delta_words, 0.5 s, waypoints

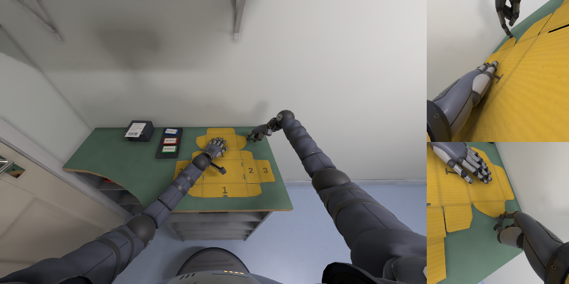R 253 594 548, 10 99 -10, -71 14 70, 0, tips 33 78 95, 27 107 122, 5 40 64, -10 38 59, -22 37 54. L 16 660 506, 7 92 38, -45 37 -82, 30, tips 55 -104 75, 27 -144 96, 4 -153 102, -18 -145 97, -40 -123 85. Base. Head -2 47. Camera 1463, 0 73 68, 100 0 0

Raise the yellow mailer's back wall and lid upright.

R left 6 down 13 away 1 tipaway 7 tipleft 16t500500500i506507496m500500500r500500500l500500500 L left 3 down 16 near 3 tipnear 2 tipleft 3 close 2t505504503i501508508m502504504r500499499l500500500 B500500500
